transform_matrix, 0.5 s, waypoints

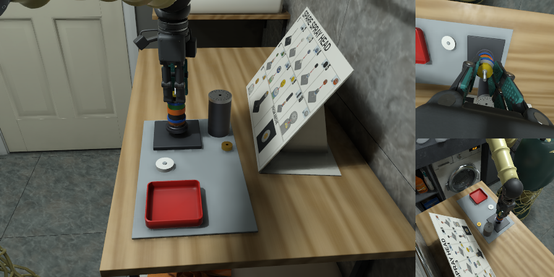R 642 243 138, 1 0 -100, 19 98 0, 28. Camera 644 -502 540, 8 80 -59, 100 -9 2
matrix: -0.982 0.187 0.006 0.642 0.187 0.982 0.002 0.243 -0.005 0.003 -1.000 0.138; gripper: 0.028

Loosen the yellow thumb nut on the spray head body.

matrix: -0.595 -0.804 -0.001 0.642 -0.804 0.595 0.006 0.243 -0.004 0.004 -1.000 0.139; gripper: 0.019
